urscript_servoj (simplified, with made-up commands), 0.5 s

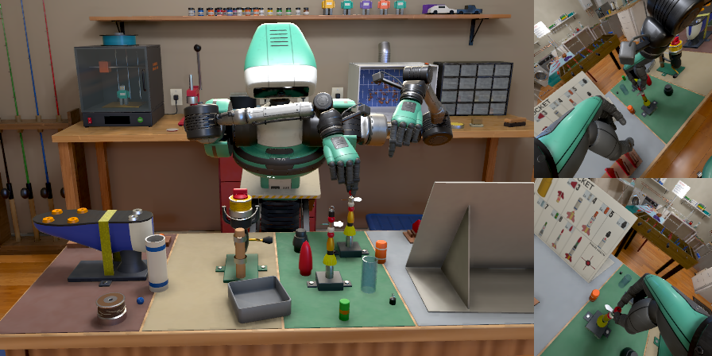R joints 120 3 -84 87 -110 79 -104, 523 182 176, -3 14 -99, 97 24 1, 3, tips 16 33 125, 16 56 126, 7 44 64, -10 42 57, -22 41 52. L joints 136 98 -78 128 109 -85 23, 398 304 245, -4 -17 -98, -96 26 0, 15, tips 16 -26 124, 15 -68 126, 7 -43 74, -10 -40 66, -21 -39 60. Torso joints 125. Base. Camera 1652 20 545, -96 -4 -29, -4 100 -1
right: servoj([2.1001, 0.0465, -1.4575, 1.5117, -1.9247, 1.3805, -1.8236])
right: rq_move(248)
right: set_thumb([0.016, 0.033, 0.125])
right: set_index([0.016, 0.056, 0.126])
right: set_middle([0.007, 0.044, 0.064])
right: set_ring([-0.010, 0.042, 0.057])
right: set_little([-0.022, 0.041, 0.052])
left: servoj([2.3682, 1.7144, -1.3676, 2.2278, 1.9010, -1.4920, 0.4007])
left: rq_move(216)
left: set_thumb([0.016, -0.026, 0.124])
left: set_index([0.015, -0.068, 0.126])
left: set_middle([0.007, -0.043, 0.074])
left: set_ring([-0.010, -0.040, 0.066])
left: set_little([-0.021, -0.039, 0.060])
set_torso([0.125])
set_base([0.000, 0.000, 0.0000])

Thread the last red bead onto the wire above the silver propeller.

right: servoj([2.0902, 0.0486, -1.4683, 1.5194, -1.9355, 1.3715, -1.8150])
right: rq_move(235)
right: set_thumb([0.016, 0.030, 0.125])
right: set_index([0.016, 0.059, 0.126])
right: set_little([-0.021, 0.041, 0.053])
left: set_thumb([0.016, -0.027, 0.124])
left: set_index([0.015, -0.068, 0.125])
left: set_little([-0.022, -0.039, 0.059])
set_base([0.000, 0.000, 0.0001])
